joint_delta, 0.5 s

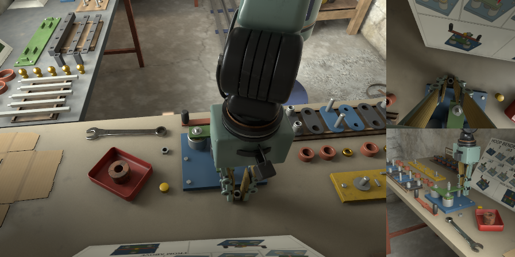R joints 23 63 73 0 44 -24, 911 -379 26, 0 0 -100, 1 -100 0, 21. Torso joints 166. Camera 1179 -469 562, -65 0 -76, 6 100 -5

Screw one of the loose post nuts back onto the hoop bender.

R500496501500504500479
